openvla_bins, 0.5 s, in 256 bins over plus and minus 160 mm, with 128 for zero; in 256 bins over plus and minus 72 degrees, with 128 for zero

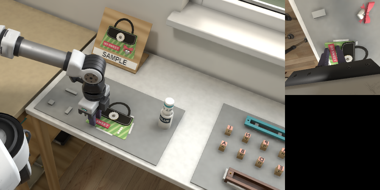R -155 77 1079, -8 66 74, 43 -65 63, 24. Camera 875, 9 -67 -74

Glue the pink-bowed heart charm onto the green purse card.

126 94 130 132 96 93 86
